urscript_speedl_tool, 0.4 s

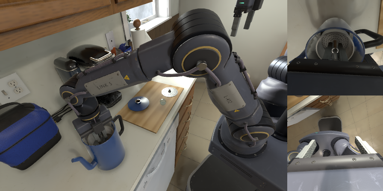R 401 204 663, 0 100 0, 78 0 63, 110. L -202 430 314, 0 100 0, 78 0 63, 15. Base. Camera 549, -7 62 78, 99 11 0

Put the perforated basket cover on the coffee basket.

speedl(in_tool([0.000, 0.000, 0.000, 0.00, 0.00, 0.00]), a=5) # right
rq_move(0) # right
speedl(in_tool([0.000, 0.000, 0.000, 0.00, 0.00, 0.00]), a=5) # left
rq_move(185) # left
set_base([0.000, 0.000, 0.000])
